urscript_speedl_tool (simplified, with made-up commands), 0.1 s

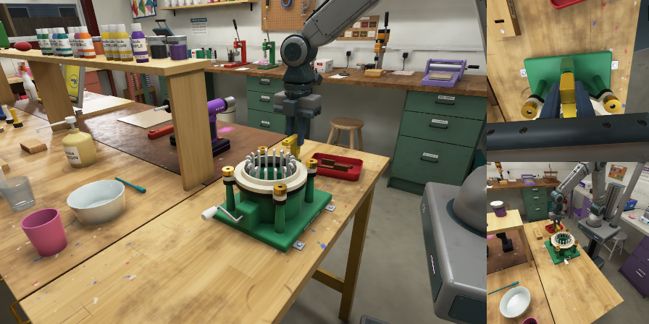R 126 290 706, 0 100 0, 78 0 -62, 19. Camera 1312, -2 44 90, 100 4 0

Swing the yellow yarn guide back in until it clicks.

speedl(in_tool([0.003, -0.002, 0.016, 0.00, 0.00, 0.00]), a=5)
rq_move(254)
